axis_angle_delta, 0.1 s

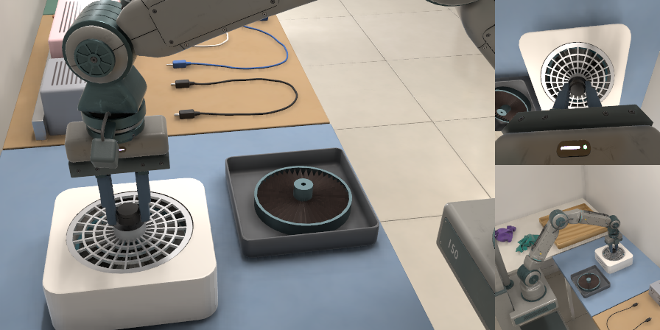R 639 -29 901, 0 -1 -100, 100 1 0, 29. Camera 581 591 1392, -12 -81 -57, -99 14 0

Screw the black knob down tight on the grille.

position: 0.0 0.1 0.0; rotation: 0.01 -0.03 -1.00 32.0; gripper: 0.0
